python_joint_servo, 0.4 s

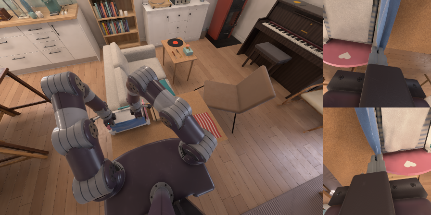R joints -31 55 5 99 1 24 -61, 416 24 168, -3 0 -100, 100 1 -3, 3. L joints 3 51 3 113 -12 15 -82, 416 222 168, -4 5 -100, -100 -1 4, 3. Torso joints 823. Base. Camera 9 -19 924, 50 -16 -85, -30 -95 0
right.servo_j([-0.534, 0.954, 0.079, 1.720, 0.026, 0.412, -1.071])
right.gripper.move(0.003)
left.servo_j([0.060, 0.891, 0.060, 1.980, -0.207, 0.253, -1.424])
left.gripper.move(0.003)
torso.move(0.823)
base.move(0.000, 0.000, 0.000)

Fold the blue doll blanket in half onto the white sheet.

right.servo_j([-0.512, 1.019, 0.063, 1.635, 0.037, 0.455, -1.103])
right.gripper.move(0.002)
left.servo_j([0.054, 0.958, 0.038, 1.886, -0.175, 0.315, -1.450])
left.gripper.move(0.006)
